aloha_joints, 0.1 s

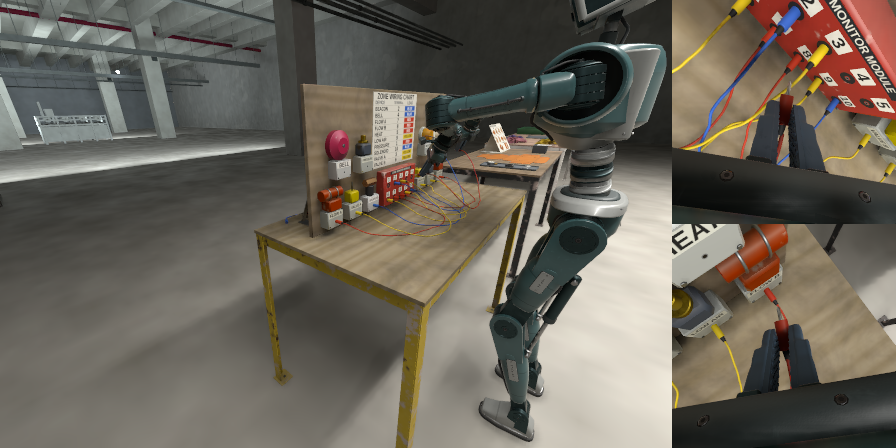R joints 94 67 -106 103 -125 71 -113, 526 -422 225, 42 -33 -84, -41 -90 15, 11. L joints 80 17 -99 95 -132 73 -59, 521 6 166, 51 -4 -86, 47 -83 31, 11. Torso joints 487. Base. Camera -8 1164 420, 62 -69 -37, -75 -66 -2
[1.400, 0.292, -1.737, 1.663, -2.297, 1.281, -1.024, 0.10, 1.642, 1.171, -1.859, 1.795, -2.176, 1.233, -1.966, 0.10, 0.487, 0.000, 0.000, 0.000]

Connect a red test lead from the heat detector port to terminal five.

[1.382, 0.194, -1.736, 1.514, -2.304, 1.133, -1.169, 0.00, 1.666, 1.143, -1.842, 1.741, -2.122, 1.193, -2.139, 0.00, 0.487, 0.000, 0.000, 0.000]
